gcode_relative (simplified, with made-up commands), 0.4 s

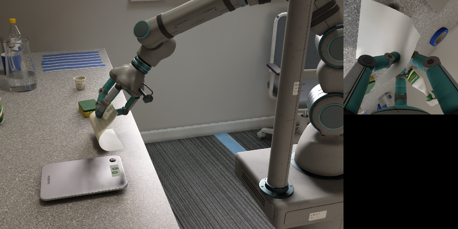R 307 602 1011, 1 66 -75, 1 75 66, 1, tips 0 -12 178, 8 5 178, -9 5 178. Camera -829 679 1521, 88 -23 -42, -26 -97 0

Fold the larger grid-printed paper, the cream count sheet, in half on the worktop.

G91 G1 X-0.2 Y-1.6 Z-7.2 A14.6 B-0.1 C-0.2 S0.0
M100 (middle) -1.0 0.7 0.2
